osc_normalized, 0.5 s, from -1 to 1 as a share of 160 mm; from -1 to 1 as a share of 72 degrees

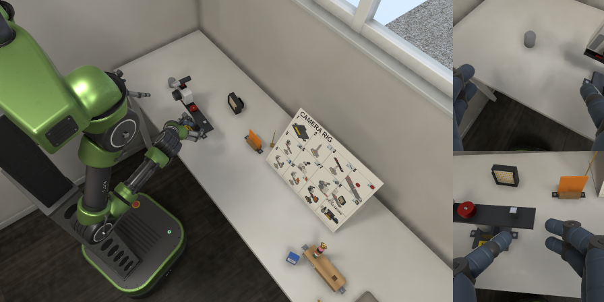R 415 -173 1001, 76 -10 -64, -13 -99 -1, 38, tips 0 -28 145, 12 27 147, -12 27 147. L 412 176 1001, 76 11 -64, 14 -99 0, 120, tips 0 70 145, 12 -68 147, -12 -68 147. Base. Camera -137 -771 2124, 41 33 -85, 62 -78 0

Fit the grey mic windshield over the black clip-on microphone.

[-0.002, 0.000, 0.001, 0.000, 0.000, 0.000, 0.41, 0.000, 0.000, 0.000, 0.000, 0.000, 0.000, 0.000, 0.000, 0.000, 0.148, 0.033, -0.024, -0.058, 0.084, 0.066, -0.54, 0.000, -0.083, 0.001, 0.000, 0.068, -0.003, 0.000, 0.076, -0.004, 0.000, 0.000, 0.000]
